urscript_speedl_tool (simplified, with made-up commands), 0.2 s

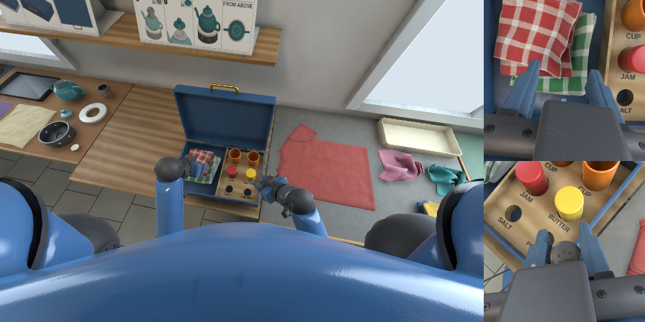R 73 655 240, -40 75 53, 79 -1 61, 35. L -179 654 307, 13 88 45, 96 0 -27, 56. Base. Head 0 63. Camera 783, 0 89 45, 100 0 0

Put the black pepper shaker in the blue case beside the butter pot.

right: speedl(in_tool([0.025, -0.061, 0.030, 0.00, 0.00, 0.00]), a=5)
right: rq_move(172)
left: speedl(in_tool([-0.037, -0.142, -0.025, 0.09, 0.01, -0.23]), a=5)
left: rq_move(103)
set_base([0.000, 0.000, 0.00])
set_head([0.00, 0.00])
